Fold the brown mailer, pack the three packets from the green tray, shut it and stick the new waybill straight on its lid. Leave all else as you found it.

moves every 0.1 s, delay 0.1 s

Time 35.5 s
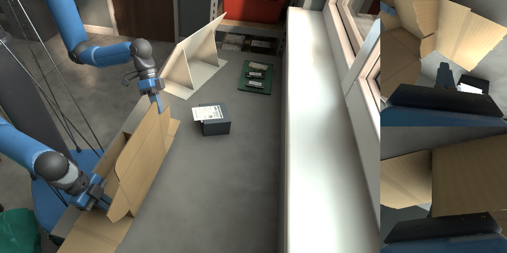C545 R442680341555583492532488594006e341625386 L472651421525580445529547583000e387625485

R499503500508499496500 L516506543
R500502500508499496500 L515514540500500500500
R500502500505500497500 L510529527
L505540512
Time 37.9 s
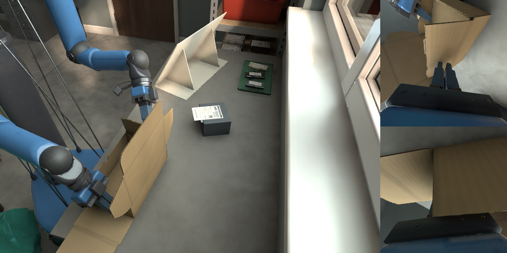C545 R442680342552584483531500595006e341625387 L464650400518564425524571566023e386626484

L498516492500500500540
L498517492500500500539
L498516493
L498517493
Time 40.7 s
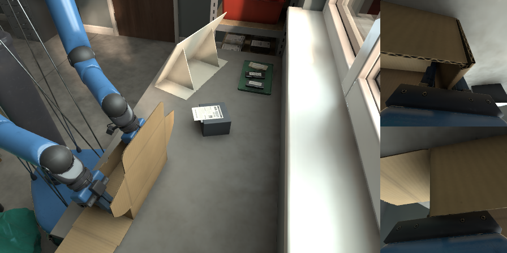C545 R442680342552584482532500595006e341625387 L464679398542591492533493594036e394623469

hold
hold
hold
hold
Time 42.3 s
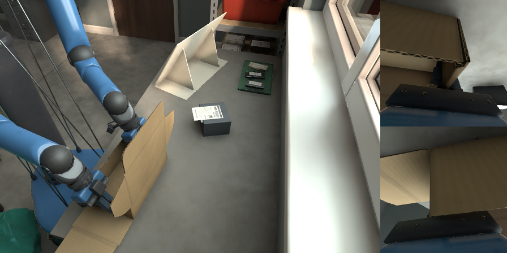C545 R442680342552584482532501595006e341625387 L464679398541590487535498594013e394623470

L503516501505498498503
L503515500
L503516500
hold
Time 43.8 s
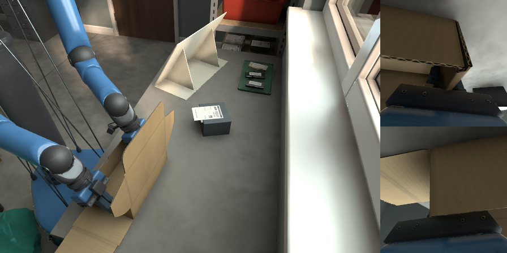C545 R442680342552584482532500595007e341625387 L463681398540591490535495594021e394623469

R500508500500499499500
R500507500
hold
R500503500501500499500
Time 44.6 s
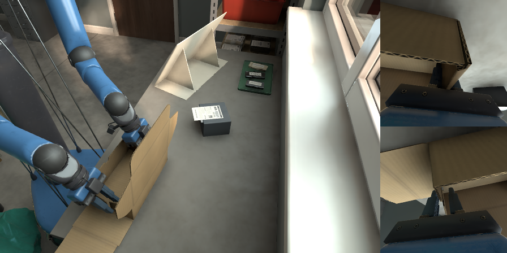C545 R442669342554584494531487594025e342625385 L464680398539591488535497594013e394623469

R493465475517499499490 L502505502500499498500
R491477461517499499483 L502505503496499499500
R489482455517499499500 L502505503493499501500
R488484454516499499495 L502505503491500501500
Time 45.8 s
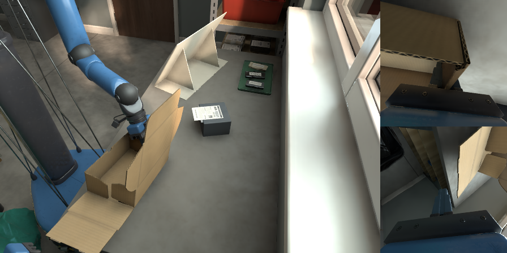C545 R428662296556577531527448581000e356610348 L464680399531588465532524592012e391625477

R510511528
R510507527501501500500 L501505500500500498500
R507496519505500499500 L501505500505500496500
R504485510508500497500 L501505499510500494500
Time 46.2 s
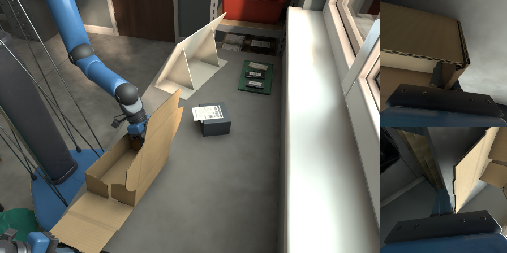C545 R431668307556577530528448581000e355614355 L464680399531589466532524592012e391625477

R504482508509500497500 L500505499512501494500
R505483512510500497500 L500505499513501494500
R506486516510500496500 L500505499513500494500
R507488519510500496500 L500505500512500494500
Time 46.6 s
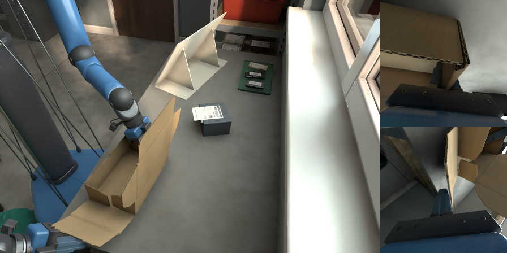C545 R433661312559570540526437573000e355614355 L464680398537591481533506594012e393624472

R509485522 L500507500508500495500
R510483525 L501509502
R511485528501500500500
R511488529
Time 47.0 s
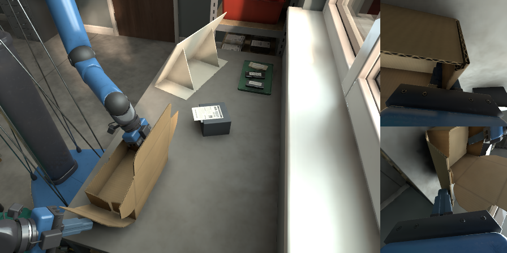C545 R437653323562564546524430567000e354617362 L464680398539591488534498594013e395623469

R512492530
R512495530500499500540
R510498523500499500540
R507501515501500500540
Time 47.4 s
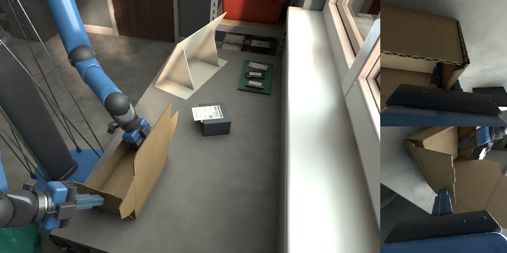C545 R441649335561564546523430567000e353619368 L464680398539591488534498594013e394623469

R505507509501500500540
R504513508500500500540
R503516507500500500540
R503517506501500500540
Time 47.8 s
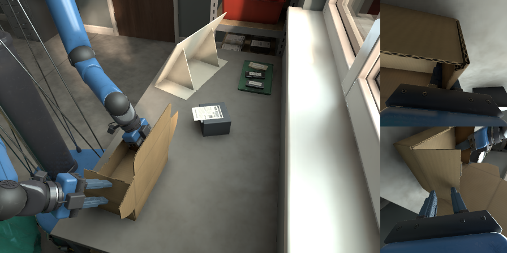C545 R444653341562564546523430567050e352621371 L464680398539591488534498594013e394623469

R503517506500500500526
R503517505500500500503
R503518504
R502519504498500501484
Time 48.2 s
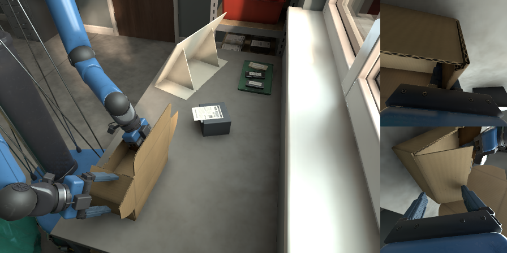C545 R444659344562564546523429567084e351621372 L464680398539591488534498594013e394623469

R502516504492500503500
R503513505487500505491
R503513504484499506500
R503513505484499507488
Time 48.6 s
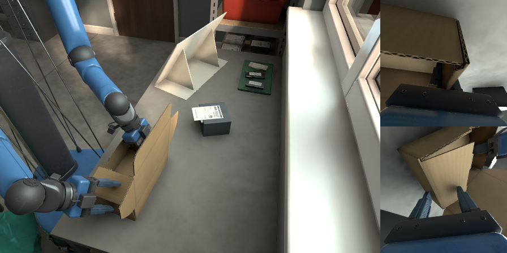C545 R445664345560571538526438574060e350622375 L464680398539591488534498594013e394623469

R503515504484500507500
R503515504484500506485
R502516503485499506500
R502516504486499506490
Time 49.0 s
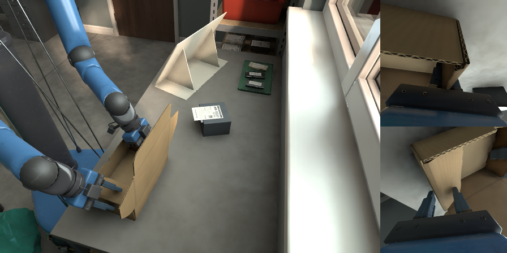C545 R444668344552584515532465588038e349623380 L464680398540591488534498594013e394623469

R502517503486500506490
R501517502486499507500
R500515499486499507496
R500513496487500506500
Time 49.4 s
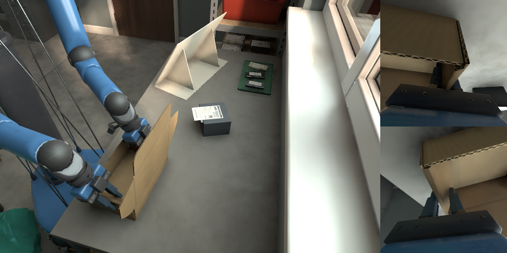C545 R444671343543590493533492594028e348624383 L464680398540591488534498594013e395623469

R500515497492500503504
R500518497497500501510
R500520497
R500518497500500501500
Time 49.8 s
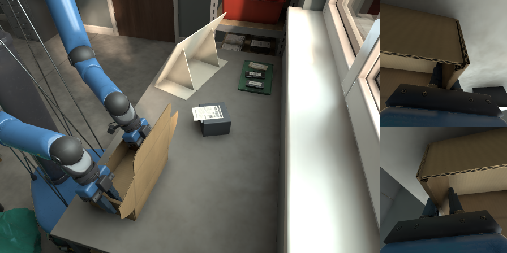C545 R444678342539590480533506594026e348624385 L464680398540591488534498594013e394623469

R501510497
R501505497
R501500497
R501495497500500500464
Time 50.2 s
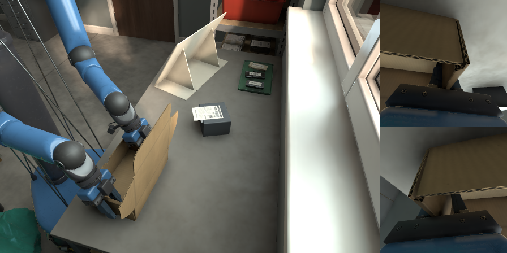C545 R443680342538590480533507594036e348624385 L464680398540591488534498594013e394623469

R501495498
hold
hold
hold
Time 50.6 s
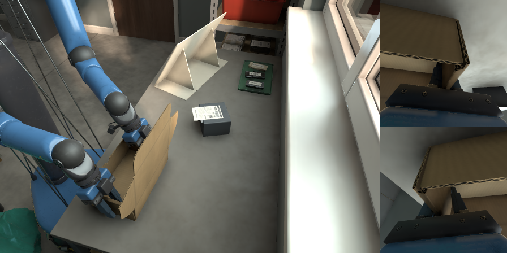C545 R443679341538590480533507594034e348624385 L464680398540591488534498594013e394623469

hold
hold
hold
hold
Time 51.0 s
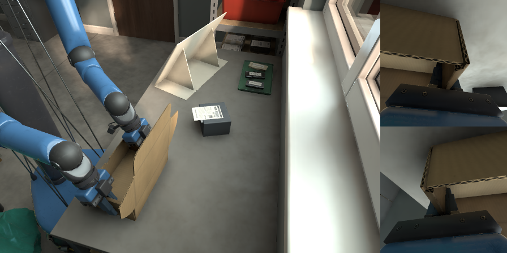C545 R443678341539590483533504594014e348624384 L464680398540591488534498594013e394623469

hold
R501509499
R501516499
R501517499
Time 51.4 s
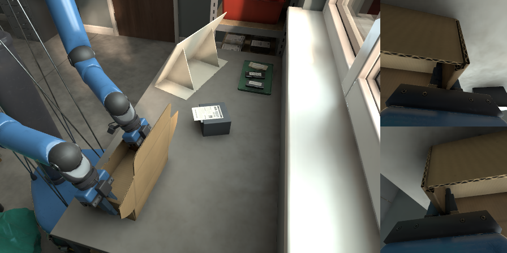C545 R443678341540590484533503595013e349623384 L464680398540591488534498594013e395623469

R501517499496501502510 L500509501505500497510
L500509501505500497508
hold
hold
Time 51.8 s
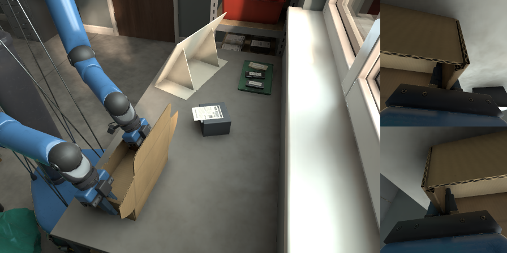C545 R443678341540590484532503595013e349623384 L464680398540591488534498594013e395623469

hold
R503510498496501500491
hold
hold
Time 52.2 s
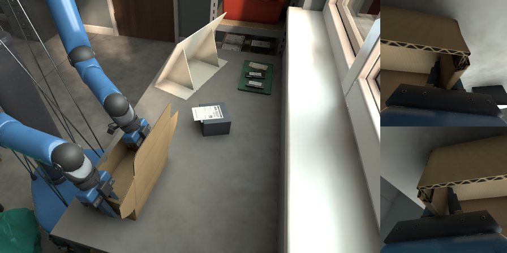C545 R443680341538590481532506594023e348624384 L464681398540591491534495594021e395623468

hold
R503509500
R503510500
R503512500 L501509500
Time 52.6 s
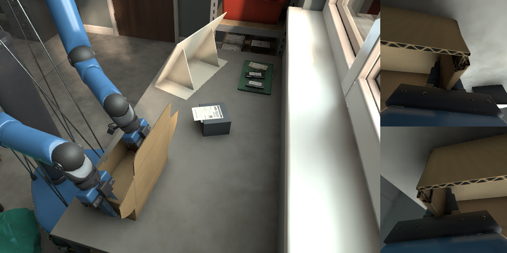C545 R443680341538591480533506594016e349624384 L464681398540591491534494594021e395623468

R503514500499499500505
R503515500
R503516500
L500510499
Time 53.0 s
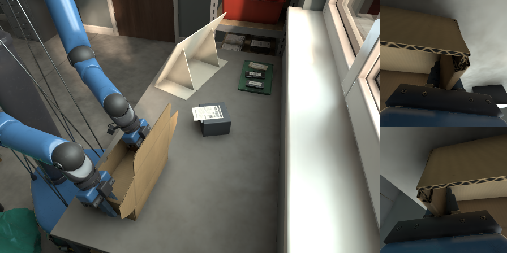C545 R443681341538591480533507594016e349623384 L464681398540591491534494594021e395623468

R503515500500500499500
hold
hold
R503517499 L501509500
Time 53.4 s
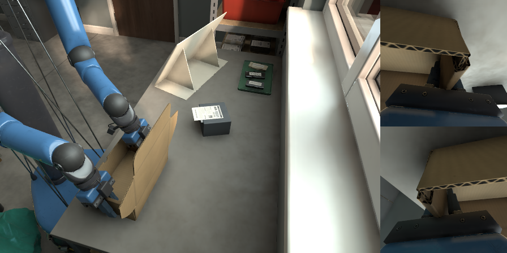C545 R443681341537591482532506594021e349623384 L464681398540591491534494594021e395623468

R503519499
hold
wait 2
R503512499 L501504499
R504506499 L501500499500499498508
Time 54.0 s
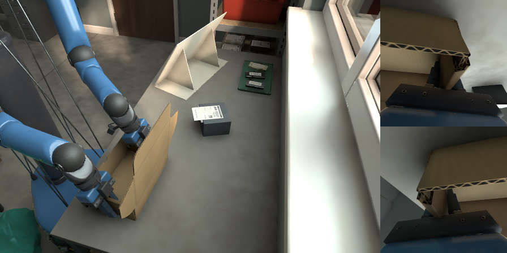C545 R443681341537591482532506594021e349623384 L464681398540591491534494594021e395623468

R504500499 L502497499
R503495499498501498515 L503495498500499498515
R504493497498500498500 L503495497
R506493496 L502496498
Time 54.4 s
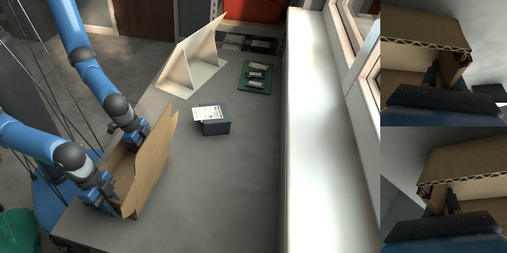C545 R444679341537591481533507594023e349624384 L465679397542591491533494594036e395623468

hold
R500499499
hold
R500500499
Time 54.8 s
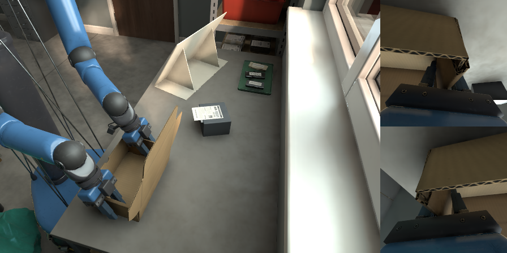C545 R445678340538590480532507594036e350623384 L465678397542590491533494594036e395623468

hold
R500500500
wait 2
L499500501
hold
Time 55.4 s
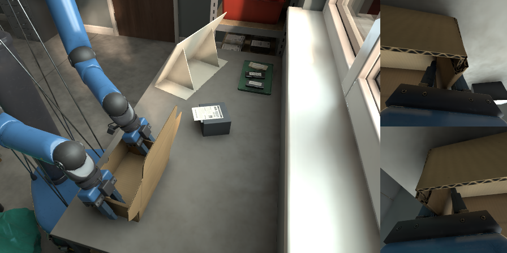C545 R445678340538590480533507594036e350623384 L465678397542590491533494594036e395623468

hold
L500500501
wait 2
R501502499500499500493 L500502500501498500490
R503504498500498500487 L500505499501497500487
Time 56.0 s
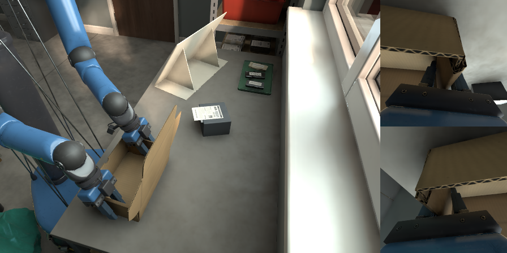C545 R445678340538590480532507594036e350623384 L465678397542590492533494594036e395623468

R504505497500498500500 L500505499500498500500
R504505498500498500500 L500503499
R503503499 L501502500500499500500
hold
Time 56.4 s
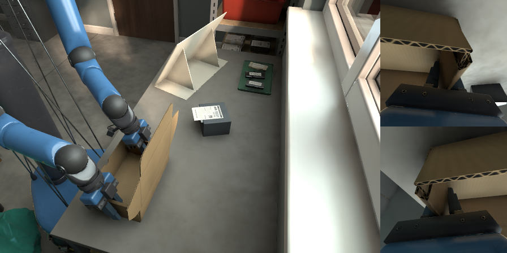C545 R447680339539590482529507595024e351623383 L465680397542590493530493595023e395622467

hold
L500502500500500500494
hold
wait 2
L501501500
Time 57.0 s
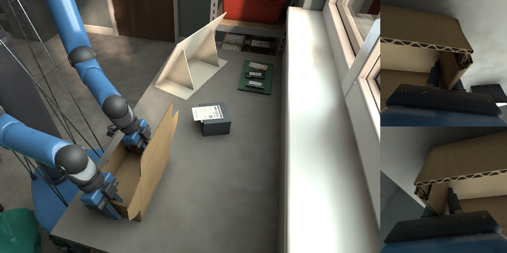C545 R447680339539590482529507595023e352623383 L465680397542591493529494595018e396622467

R501502499500500500477 L501501500500501499491
L501501500500500499491
L500502500501500499493
L500501500502501499493
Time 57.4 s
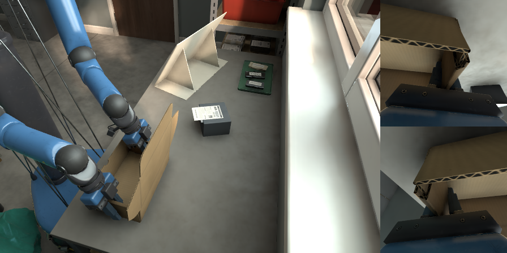C545 R447680339539590482529507595023e352623383 L465680397541591492529495596014e395622467

L500502500503501498493
L500502500503500498500
hold
R500502500
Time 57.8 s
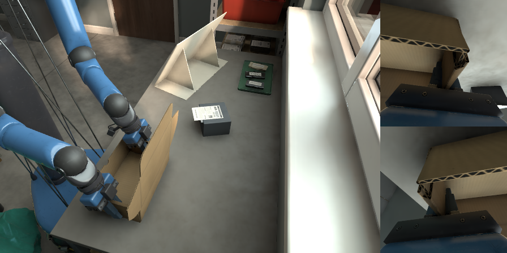C545 R447680339539591484529504596014e352623382 L465680397541591490529497596013e395623468

hold
hold
R500504499496501501507 L501505501504500498507
R500506499 L501508501
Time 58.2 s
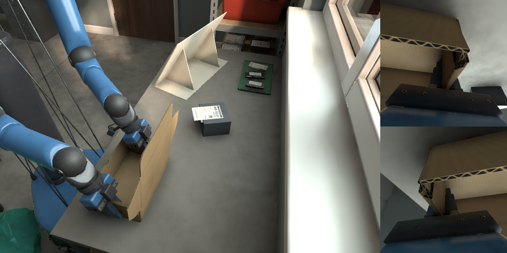C545 R447680339540591485529503596013e352623382 L465680397541591490529497596013e395623468

R500508499 L501512501
R500510499 L501515501
L500519501
L500521501504500499507
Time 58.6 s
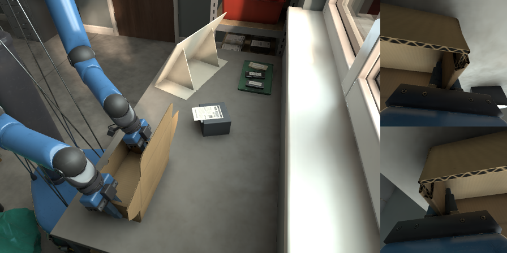C545 R447680339539590484529504596014e353622382 L465680397541591491529497596014e396622467

R500510500498500501507 L500521501
hold
hold
R501510500498501500500
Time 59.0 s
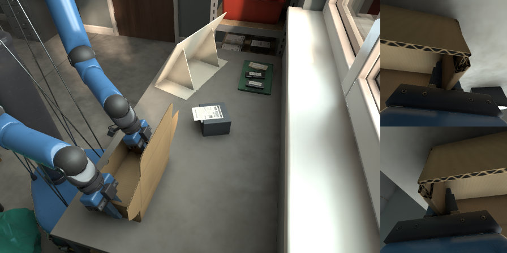C545 R447680339539590484528505596015e353622382 L465681397540591491529496596014e396622467

hold
hold
R502508500497500499504 L502514500503500496504
R503505499497500498510 L503510500503500494510
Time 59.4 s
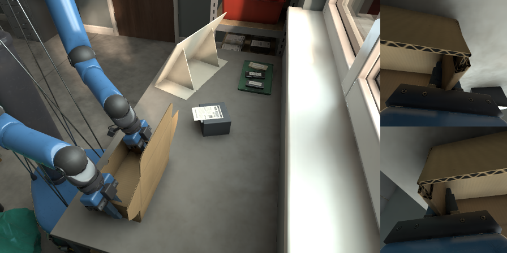C545 R447680339539590483529505596015e353622382 L465681397540591491529496595014e396622467

R504503498496499497500 L503505499503500493500
R505500497495499496509 L504500499502499491500
R506498497495500495500 L504497499502499491500
R505498497496499496500 L503495499502499492500
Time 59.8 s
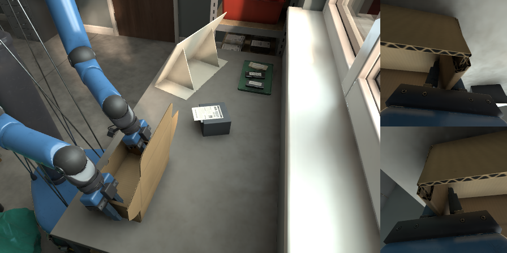C545 R448679338542589481528507596025e351623383 L465680397544589492529494595024e395623467

R503499498498499497500
hold
R500504500 L501503501
R500507500 L500506501
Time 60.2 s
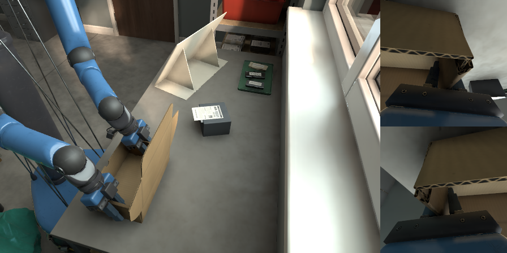C545 R449678337546586479527509596024e350623383 L466678396550587494528491596024e394623467

R499507500498500500500 L500507501501500499500
R499506499497500501500 L501506502503500499500
R499506499497500501500 L501505503503500499500
R500506499497500500500 L501505503503500498500
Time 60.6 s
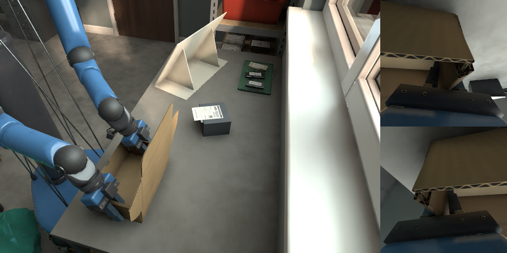C545 R449679337545586477527512596024e350623383 L466679397550586496528489595024e395622466

R500506499497500500500 L501505503503500498500
R499506498497501500500 L501505503503500498500
hold
hold
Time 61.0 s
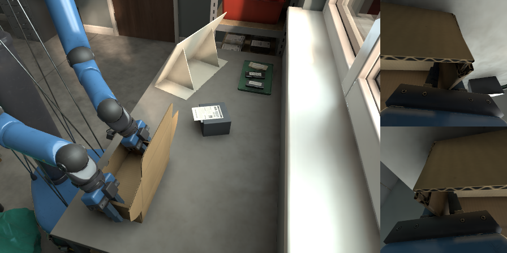C545 R449679336544586474527515595024e350623384 L466679397551586499528485595024e395622466

L501509501
L501513501
R500506500 L501516502
L501519502
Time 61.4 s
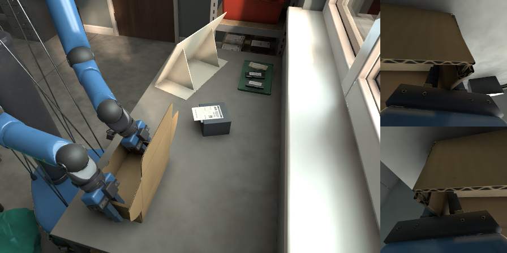C545 R449679337544586474527515595024e351623384 L466679397551586499528485595024e395622465

hold
hold
R500506499499500500500 L502517503
hold
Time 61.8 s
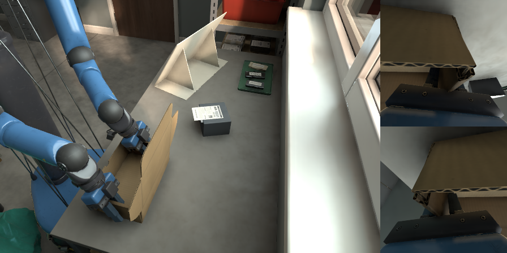C545 R449679337544586473527516595024e351623384 L466680397549587498528486595024e396622465

hold
hold
hold
hold
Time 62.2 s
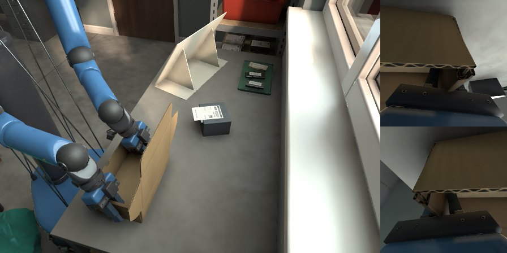C545 R449679337544586473527516595024e351623384 L466680397549587498529486595024e396622465

L502511503
L502505503
R500508499 L502500502
R500510499 L502496502
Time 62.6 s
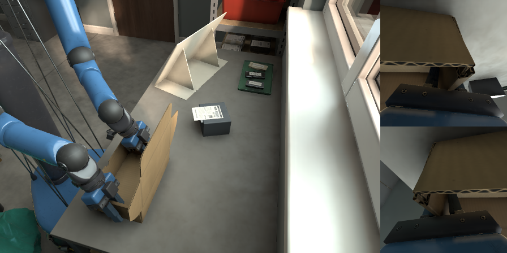C545 R449679336544586473527516595024e350623384 L466680397549587499528485595024e395622465

R500512499 L502497501
R500514499
R500516499
R500518499
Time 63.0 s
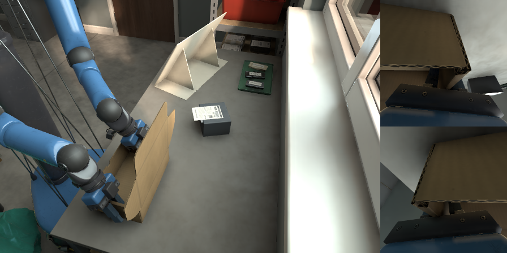C545 R449680337544586473527516595024e351623384 L466678398552586499528484595025e395622466

R500518499
L502501500501500500500
hold
hold
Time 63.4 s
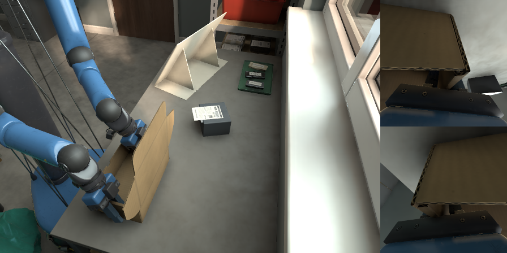C545 R449680337543586473527516595024e351623383 L466678398552585499528484595025e395622466

L502501500
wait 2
R502511499500500497503 L502501499500500500500
R503505498501500497504 L502500498499499501503
R504500498501499497500
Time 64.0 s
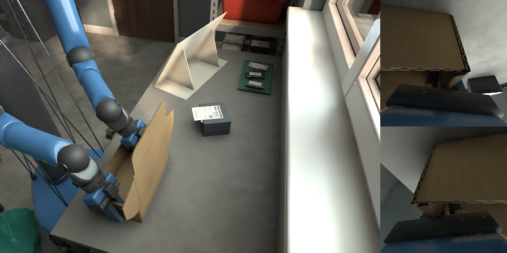C545 R449680337543587475526515595024e351623383 L466678398552586499527485595024e395622466

R504496498501499497508 L502500497499499501507
R502496499502500499500 L500500497498499503500
R500497501504500502504 L498499498497500505504
R500499503506501503500 L498500498497500506500
